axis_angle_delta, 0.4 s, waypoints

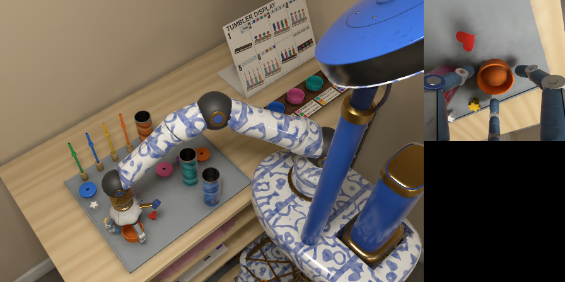R 335 504 898, 0 0 -100, -51 86 0, 76, tips 0 -45 146, 40 23 146, -40 23 146. Base. Camera -294 674 2084, 48 -38 -79, -64 -77 -2

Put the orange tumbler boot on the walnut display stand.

position: -0.1 0.0 -1.2; rotation: 0.92 -0.39 0.02 0.2; gripper: 7.4; thumb: 0.0 0.2 0.0; index: -0.2 -0.2 0.0; middle: 0.2 -0.1 0.0
base: 0.0 0.0 0.0
